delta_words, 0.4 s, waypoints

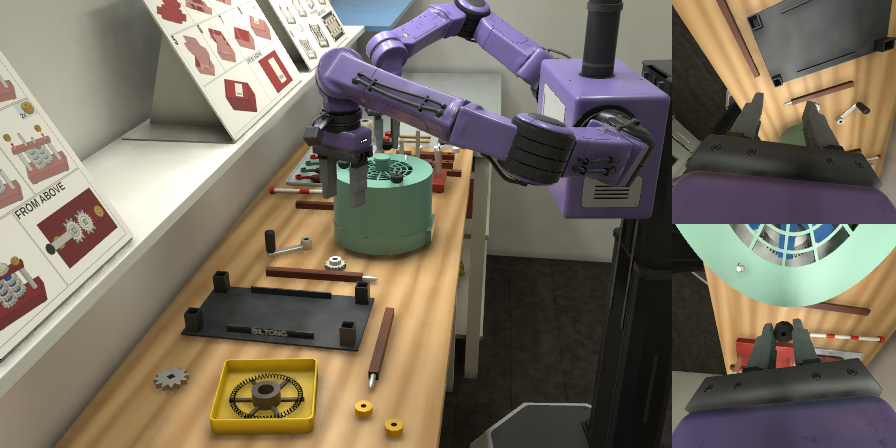R 101 526 1613, 0 100 0, -99 0 -11, 26. L -2 472 1168, 0 100 0, -75 0 66, 55. Base. Camera 704, -1 41 91, 100 3 0

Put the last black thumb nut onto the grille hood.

R right 20 up 30 near 40 ccw 55 close 26 L right 1 down 1 near 1 cw 1 B499500500
